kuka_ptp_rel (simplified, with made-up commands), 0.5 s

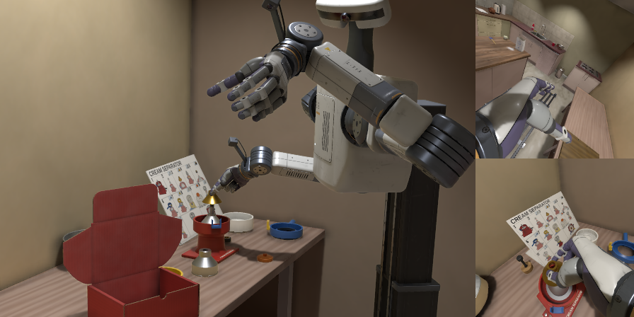R joints -41 27 33 130 -5 -65 118, 332 -556 216, 70 -12 -70, -17 -99 0, 9, tips 15 30 124, 15 65 125, 7 45 63, -10 43 55, -22 42 51. L joints 2 88 35 131 42 -106 138, 448 512 626, 87 16 -46, 19 -98 1, 96, tips 15 12 123, 21 -106 124, 4 -106 125, -13 -107 122, -28 -104 102. Torso joints 842. Base. Camera 596 1618 723, -15 -97 -18, -99 15 3

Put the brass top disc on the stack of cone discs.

R: PTP_REL {A1 0.96, A2 -2.90, A3 -3.52, A4 -4.74, A5 -5.24, A6 5.68, A7 2.10}
R: GRIP(0.0)
L: PTP_REL {A1 0.02, A2 0.16, A3 -0.01, A4 -0.03, A5 0.13, A6 0.00, A7 0.09}
